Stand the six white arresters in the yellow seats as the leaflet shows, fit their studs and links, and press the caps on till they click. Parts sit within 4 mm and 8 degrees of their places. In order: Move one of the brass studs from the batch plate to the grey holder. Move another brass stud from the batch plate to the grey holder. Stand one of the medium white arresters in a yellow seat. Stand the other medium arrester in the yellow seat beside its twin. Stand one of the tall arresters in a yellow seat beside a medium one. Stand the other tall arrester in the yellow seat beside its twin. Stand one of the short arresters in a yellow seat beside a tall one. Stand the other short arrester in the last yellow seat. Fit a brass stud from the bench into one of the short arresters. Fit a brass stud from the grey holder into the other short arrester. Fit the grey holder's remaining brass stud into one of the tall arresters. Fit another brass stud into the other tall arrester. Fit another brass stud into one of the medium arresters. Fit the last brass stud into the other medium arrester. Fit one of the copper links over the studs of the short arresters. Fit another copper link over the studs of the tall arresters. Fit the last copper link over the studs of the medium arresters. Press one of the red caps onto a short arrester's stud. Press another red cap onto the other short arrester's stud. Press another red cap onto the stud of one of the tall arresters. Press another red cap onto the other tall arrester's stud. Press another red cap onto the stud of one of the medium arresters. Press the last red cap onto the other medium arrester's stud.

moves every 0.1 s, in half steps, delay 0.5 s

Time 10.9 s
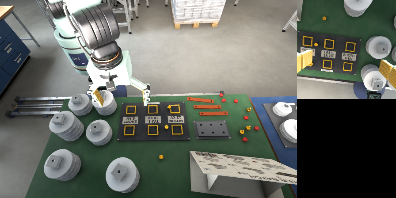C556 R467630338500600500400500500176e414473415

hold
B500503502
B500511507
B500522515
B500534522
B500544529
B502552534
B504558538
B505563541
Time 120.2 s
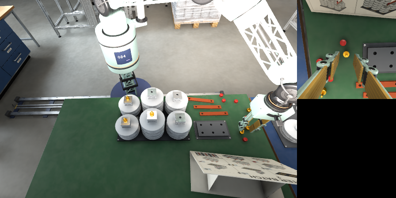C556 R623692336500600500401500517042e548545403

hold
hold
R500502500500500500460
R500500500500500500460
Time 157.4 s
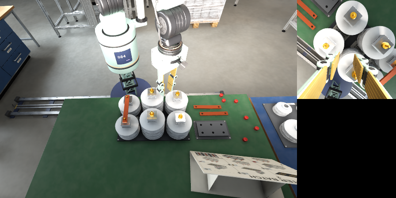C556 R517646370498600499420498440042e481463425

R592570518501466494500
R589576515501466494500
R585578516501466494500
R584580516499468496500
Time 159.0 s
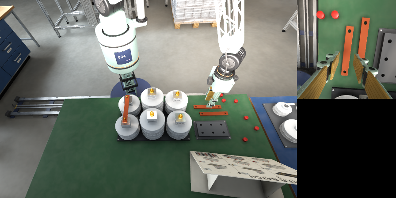C556 R584696382499600500496500400042e539508419

R502522500
R502544500
R500550500
R500534500
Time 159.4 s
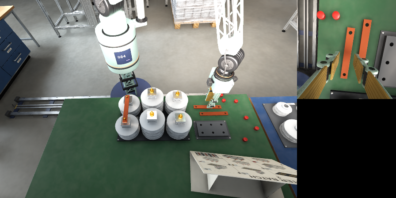C556 R585698383500600500498500400042e540510419

R500516500
hold
hold
hold
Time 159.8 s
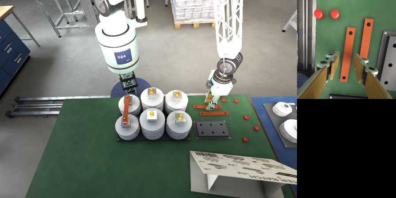C556 R585704383500600500497500400042e542513417

R500500500500500500460
R500500500500500500460
R500500500500500500460
R500500500500500500460
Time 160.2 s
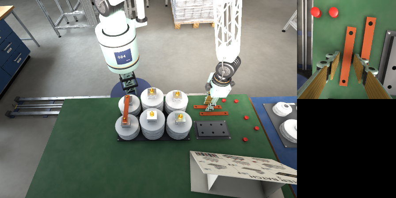C556 R585707383500600500497500400042e543517416

hold
hold
R500494500
R496468499500504500500
R491436498500512500500
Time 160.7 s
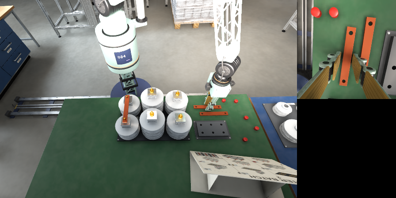C556 R585707383500600500497500400028e543517416

R480408494500522500500
R472394492500532502500
R463392490502538502500
R459394489502540502500
R454400488502540502500
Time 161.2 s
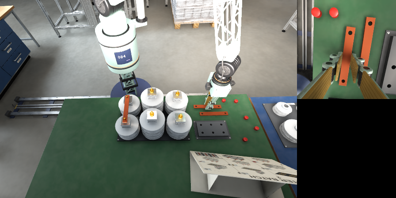C556 R585705382500600500496500400024e542515417

R447400485502540502500
R439406483503540503500
R432412480503540503500
R422424481501540504500
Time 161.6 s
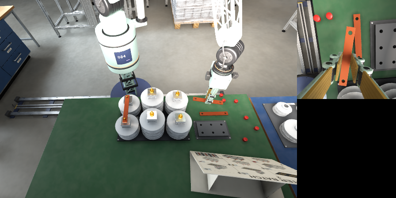C556 R579684381501600499475499403024e532499421

R411438477500540502500
R402450475500540502500
R398460474501540504500
R396470474501540504500
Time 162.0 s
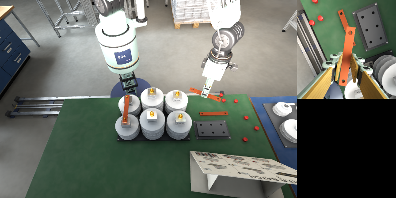C556 R569664378501600499449500414024e518483425

R393476472501540504500
R393480471501540504500
R393480472501540504500
R393482472501540504500
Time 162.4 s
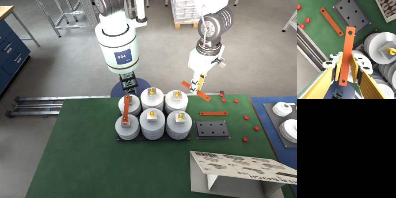C556 R551651374502600499426501433024e502471427

R395484472501538504500
R404486474501534504500
R417492477501530504500
R433496484499524504500
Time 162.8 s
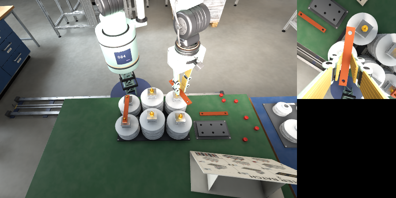C556 R529645368502600500410501457024e488465425

R448500487499520504500
R467504491499514504500
R482506494498508502500
R493506497
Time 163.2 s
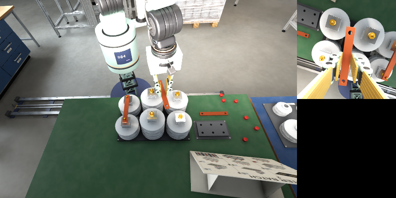C556 R508642363502600501401502483024e474461423

hold
hold
hold
R500512500
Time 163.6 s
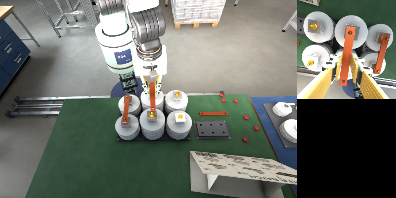C556 R496642360501600500400501498024e469461421

R500526498
R500532498
R500526500
R500520502500500500500
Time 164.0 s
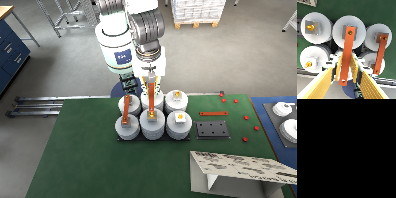C556 R496643360500600500400500499024e469461421

R500518500
R500514500
R500512500
R500506500
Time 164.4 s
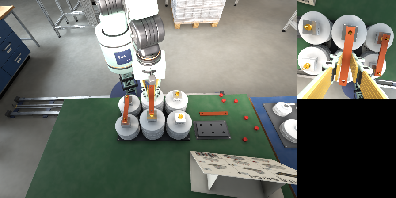C556 R496648359500600500400500499024e470463418

hold
hold
R500502500500500500518
hold
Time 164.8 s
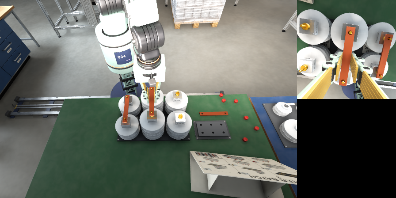C556 R496652360500600500400500499024e471466415

hold
hold
R500494500
R504468501
R515444501500504500500
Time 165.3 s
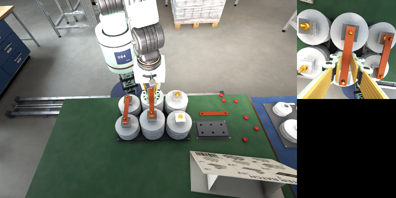C556 R496653360500600500400500499024e472466414

R544444505500518500500
R574466508500532500500
R594496510502538502500
R599516511502540500500
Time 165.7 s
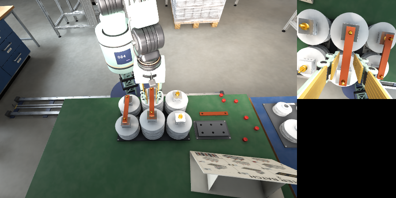C556 R496653360500600500400500499042e471466414

R598534509500540498500
R596538509500540498500
R594540510500538498500
R592544510499538496500
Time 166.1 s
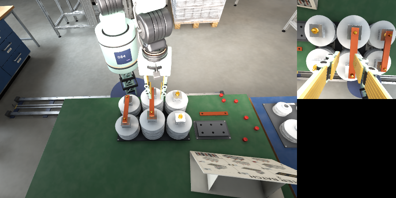C556 R504643360500600500401500511042e473462422

R590546511499540496500
R592548510499540496500
R590554509499538496500
R586556510499538494500
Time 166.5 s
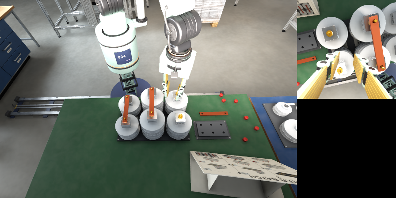C556 R524647362498600500408499540042e487468421

R584558510499540494500
R584562508499540496500
R582564508499538496500
R580566509497538497500
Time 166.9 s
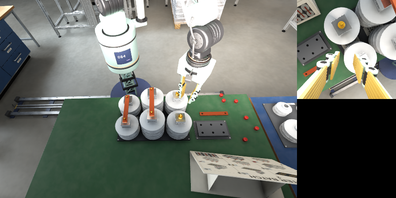C556 R543657364498600500423498564042e501477418

R579568507497540497500
R580568509497540497500
R575568508499538494500
R574566508499536494500
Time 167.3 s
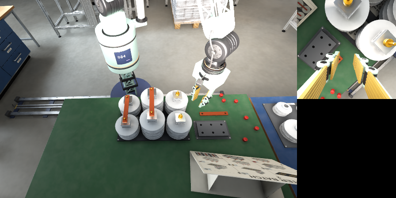C556 R561669366498600501445498583042e515488416

R561560505497532497500
R548552506497528497500
R530538504497518495500
R515526501499510494500
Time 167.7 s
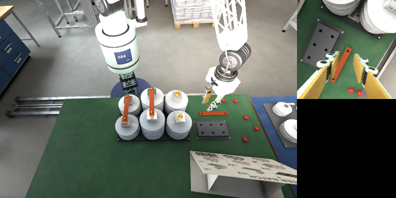C556 R577682368498600501471499596042e529502414

R506512501499504496500
R502506500500502498500
hold
hold
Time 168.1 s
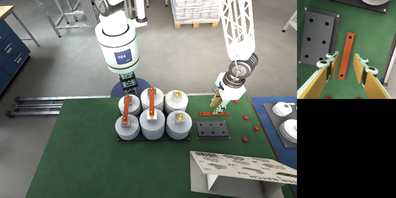C556 R590694369498600501494499600042e539514414

R500522500
R500542500
R500548500
R500534500
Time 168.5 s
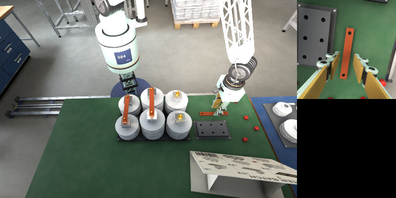C556 R592698370499600500499500600042e541517413

R500516500
hold
R500500500
hold
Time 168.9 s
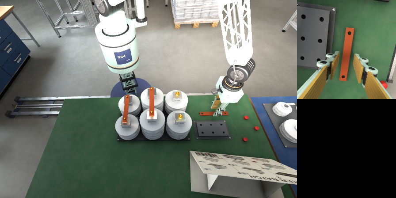C556 R592702370499600500499500600042e542520412

hold
hold
R500498500500500500460
R500500500500500500460
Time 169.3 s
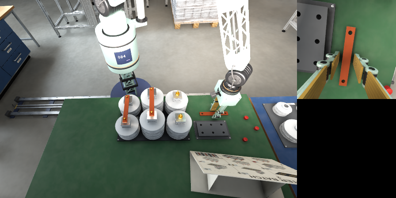C556 R592707369500600500499500600042e543523411

R500500500500500500460
R500500500500500500461
hold
hold
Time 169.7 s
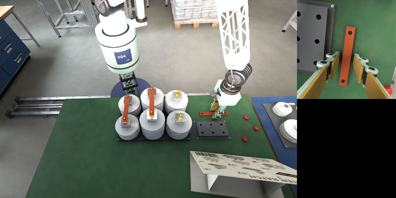C556 R592707369500600500499500600042e543523411

R498484500
R496454499500498500500
R487430497500488500500
R477424497500474500500
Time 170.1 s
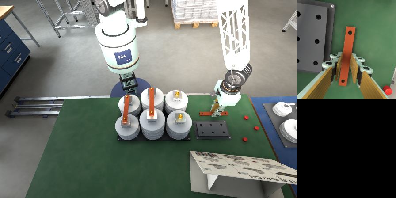C556 R592707370500600500499500600024e543523411

R466432495502464500500
R460436495502462502500
R455440492503462503500
R455442492501462504500
R453444492500460502500
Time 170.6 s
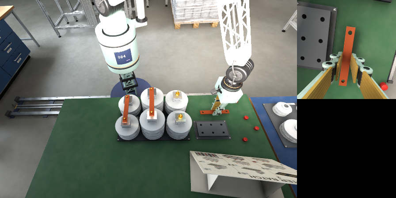C556 R591699369500600500496501600024e540517413

R449444491500460502500
R449446491500462502500
R449446491501462504500
R449448491501462504500
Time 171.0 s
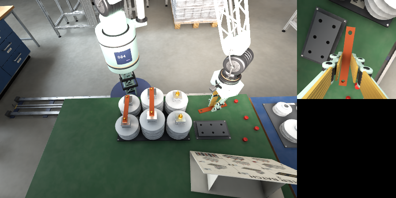C556 R583686368501600500469500595024e532505414

R449448491502462502500
R449448493502462502500
R447448491500462502500
R444450490500462502500
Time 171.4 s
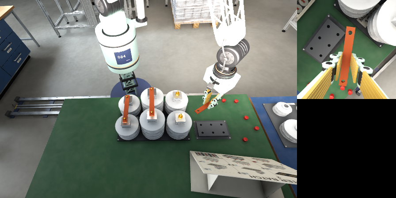C556 R573674366501600499443501582024e523494416

R444452490500462502500
R443456490501460504500
R439460491501460504500
R434466488500462502500
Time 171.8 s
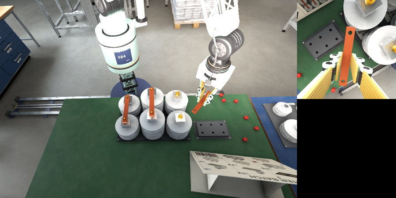C556 R563664365501600500423501563024e513485417

R432478489500464502500
R438490489500466502500
R445500492501470504500
R459506493500478502500
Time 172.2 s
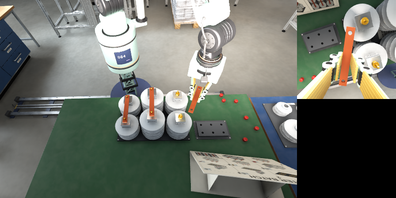C556 R551654363501600500408501539024e503477419

R479510497498486502500
R492510500498492502500
hold
hold
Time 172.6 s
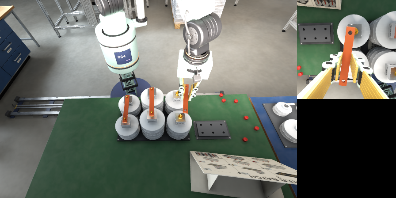C556 R537649361501600500401501512024e494472419

hold
R500512498
R500526498
R500532498
